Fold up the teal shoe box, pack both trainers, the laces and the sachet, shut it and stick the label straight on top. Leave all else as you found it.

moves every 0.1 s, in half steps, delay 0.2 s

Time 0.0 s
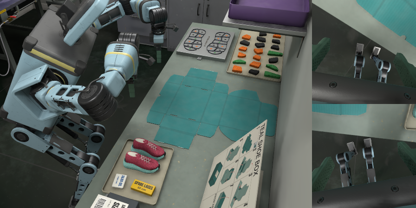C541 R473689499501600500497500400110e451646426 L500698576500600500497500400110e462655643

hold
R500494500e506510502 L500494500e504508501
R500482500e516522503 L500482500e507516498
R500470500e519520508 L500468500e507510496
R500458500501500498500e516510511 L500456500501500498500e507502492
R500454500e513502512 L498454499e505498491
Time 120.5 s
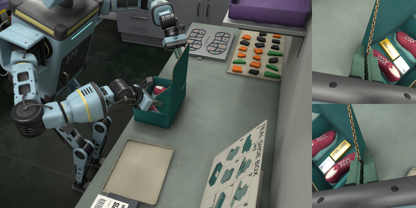C541 R500694478569563535544503410002e394659422 L526692549534564431411498454002e486657661

R490508520496540499500 L481504488496460491500
R492508521499540498500 L482506489496458491500
R494508521499540498500 L485506487496458493500
R496510522499540496500 L485506487495458490500e518534439
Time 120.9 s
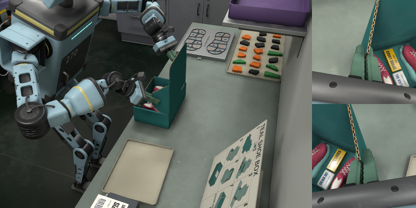C541 R498694482579560510513499401002e398664425 L521692547558559445431501428002e488664655

R496510522500540494500 L485508487493458490500e516536432
R498510520500540494500 L485510487491460487500e510542430
R498512520500540492500 L484512489488462484500e504544430
R496512520499538489500 L484516491487464482500
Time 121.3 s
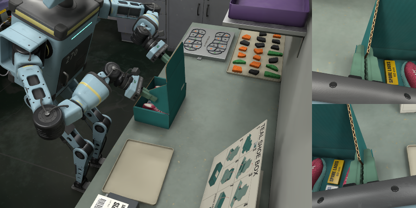C541 R496695487583554483481498402002e409673432 L517694544577552463457501410002e491672640

R496514520500536485500 L482522497483474474500
R494516519499534481500e541538554 L480530505483488466500
R489520516495524474500e520534539 L480536511486500463500
R484524512491512468500e498534522 L483540514488508463500
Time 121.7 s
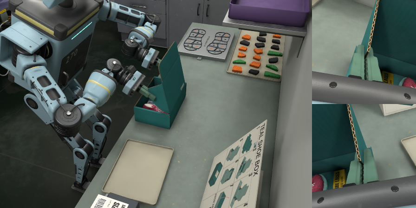C541 R495698491581541460455502411003e419682444 L513697543592530474474495403002e489682630

R480530505487500467500e481532507 L486542513494512463500
R480532503482492468500e476524497 L490540514497512466500
R483530501480488469500e476516491 L495528511500508479500
R484528499479486473500 L500516506502502494524
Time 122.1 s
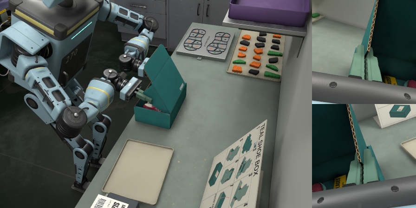C541 R491704493588513455454505411002e416689446 L509703546594498465465497407002e485687636

R490518499485490481500 L501506502
hold
L502500501501500502500
hold
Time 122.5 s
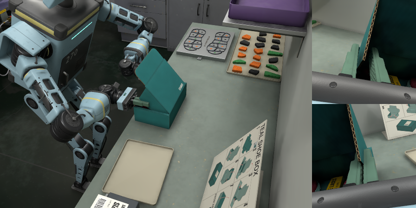C541 R489708493592496461461501408002e412690444 L509705547593496464463499407026e485688637

hold
L500500500
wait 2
L458500521e493508508
L426498545e487512523
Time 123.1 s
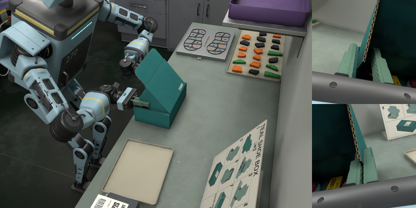C541 R489708493592496461461501408002e412690444 L509705547593496463463499407026e485688637

L461488570506502502500e490482564
L518474580512508503500e495440603
L551466561522516509500e499406610
L562464531535524514500e497390595
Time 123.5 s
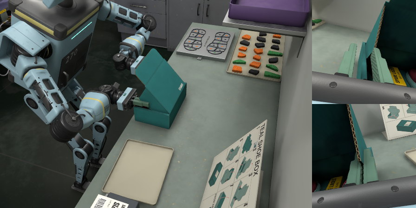C541 R489708493592496461461501408002e412690444 L502702560592500461461503408026e483683650

L564460508539528516500e492390577
R498502499500500500500 L561460499539530516500e488400555
L552452494539528516500
L540446491537526515500
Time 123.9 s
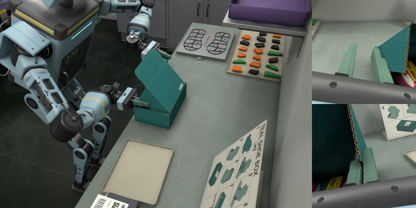C541 R489708493592496461461501408002e412690444 L516694564581522446442522421026e481660667

L520444487533526516500
L502440486533524516500
L490440483533524514500e503416488
L482444476535524514500
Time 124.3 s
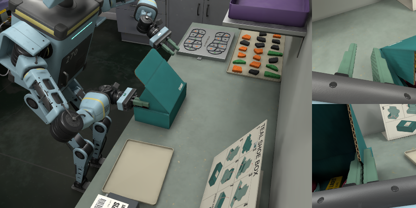C541 R489708493592496461461501408002e412690444 L521681562566546441426533442026e480642670

L475446472535524514511
L469448464537528515500
L463454456541530516520
L459462448541528516500
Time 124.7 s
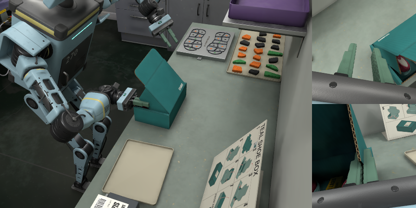C541 R489708493592496461461501408002e412691444 L516669555549567445413537468037e482624662

L458470444541528516511
L460480438541530516500e515444392
L465488434541530516510
L471496429541528516500
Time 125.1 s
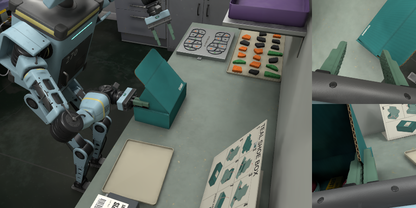C541 R489708493592496461461501408002e412690444 L507662543529587461405531499058e486609642

L475506428541528516510
L481512428539528516500
L485516425537526515500e488510357
L483522410526518510500e478520360
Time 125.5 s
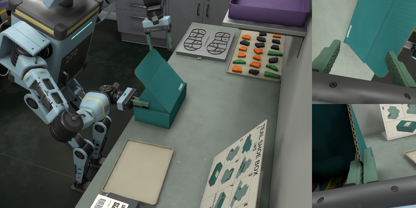C541 R489708493592496461461501408002e412690445 L502662527511598486405514528078e488607612

L482524403512510503500e475526380
L491516439
L499504481
hold
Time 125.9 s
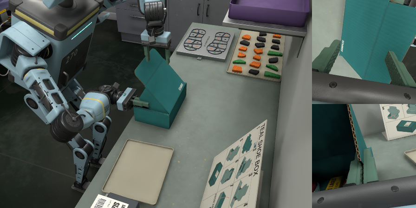C541 R488708493592496461461501408002e412690445 L498666510505600499408505538078e483611587

hold
L502500499500500500500
hold
L491508504
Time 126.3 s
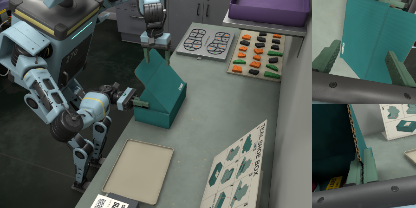C541 R489708493592496461461501408002e412690445 L498666510505600498408505538078e483611587

L474520511
L462530516500502500500
L462534516
L467540513500500500497e506502514
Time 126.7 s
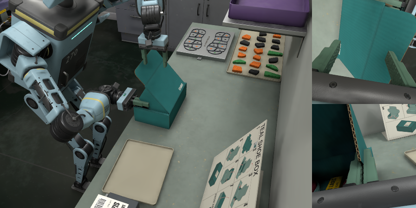C541 R489708493592496461461501408002e412690444 L494670512505600498408505538078e484612590

L474546511e506506508
L486550506e508514502
L495556503e509522498
L507560498501500498494e508526494
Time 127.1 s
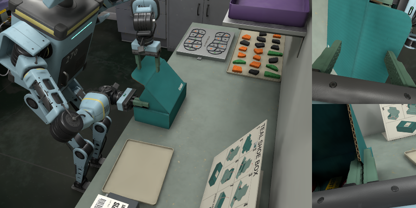C541 R488708493592495461461501408002e412690445 L488679514505600498408505538076e486613592

L519558493499500496500e507528490
L531550488496500491481e505522491
R500500500 L536546485492500483500e502514492
R499500502502500501522 L533536487492500483500e500506494
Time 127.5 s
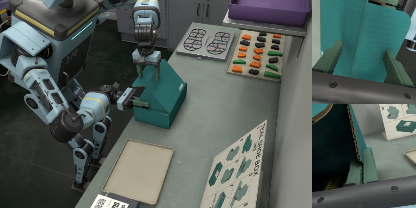C541 R489708493592496461461500408002e412691444 L490691513507600497408507539057e487618590

hold
L507508498
hold
R476500503
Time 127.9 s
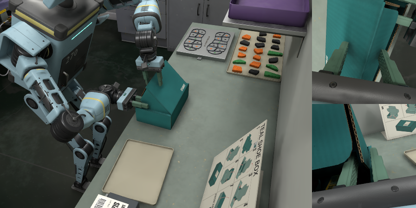C541 R489708493592497461461501408024e412691445 L494695511514599494409515538052e487619589

R431502515
R418502497505498506500e442518479
R445498455514494515500e423480444
R477496429524490526500e424440424
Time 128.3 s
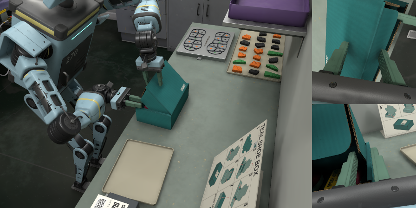C541 R477708494592499461461502408024e406694442 L494695511514599494409515538052e487619589

R497498432531488536500e435420425
R508500444536486542500e441414437
R517502451535486544500e450412450
R524504453533488543497e459418461
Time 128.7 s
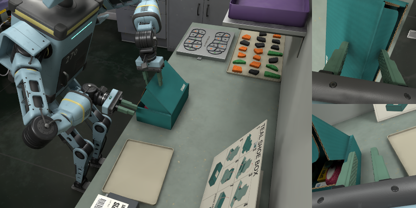C541 R475708480592530473468513406024e391678427 L494695511514599494409515538052e487619589

R530504455532490541500e472428473
R531506457530490540494
R537506461529490538500
R542506462527490535500
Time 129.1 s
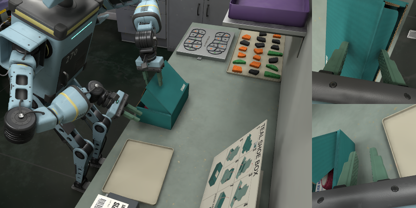C541 R481709470579561491470526408016e384662421 L494695511514599494409515538052e487619589

R552508465530492534493
R565512469532492532500e551490511
R576516474533490528500e565518521
R579520488538488521500e569536528
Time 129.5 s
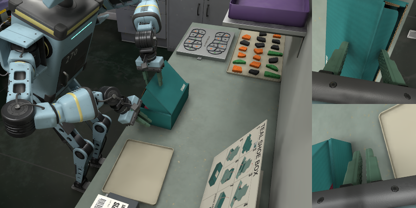C541 R493710462561578511467538413009e391657421 L494695511514599494409515538052e487619589

R577520502540488512500
R576520510544488507491
R568520524549488504500
R557522542550488500500
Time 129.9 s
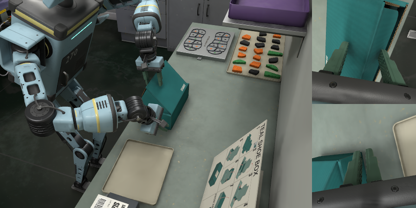C541 R510714461549577541470559425000e407665429 L494695511514599494409515538052e487619589

R553524570545492490500
R549526587536498483500
R531520559520500489500
R510506517
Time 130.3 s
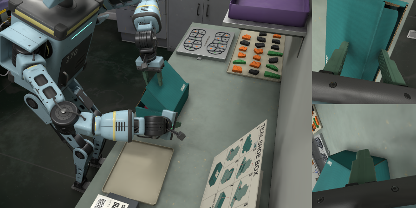C541 R522720476549555567478583448000e419678442 L494695511514599494409515538052e487619589

hold
hold
hold
hold
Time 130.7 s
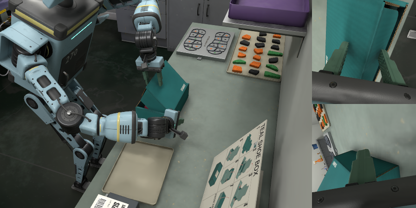C541 R523720478550553569479584450000e420680443 L494695511514599494409515538052e487619589

R501508532503492505500
R503516561505482510500
R499516566505480512500e541496537
R495510553504484509500
R489506538502490507500
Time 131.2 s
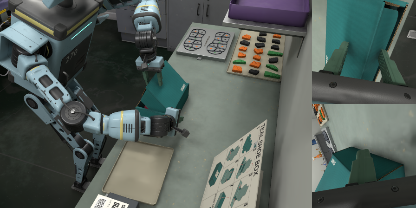C541 R523722487541553574479584450000e426680449 L494695511514599494409515538052e487619589

R486502525501492504500 L502506499500500500506
R492502512501496502500 L506516495499500498500
R498500506 L509530492497500495512
L504536495497500495500
